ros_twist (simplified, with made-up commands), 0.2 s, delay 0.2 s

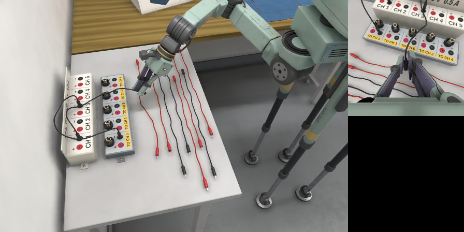R 769 14 97, 60 23 -77, 37 -93 1, 10. Base. Camera 728 667 772, -7 -61 -79, -99 12 0

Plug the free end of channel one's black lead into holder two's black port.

twist: {linear: {x: 0.148, y: 0.110, z: -0.041}, angular: {x: 0.07, y: -0.43, z: -0.49}}
gripper: {position: 0.007}
cmd_vel: {linear: {x: 0.000, y: 0.000}, angular: {z: 0.00}}
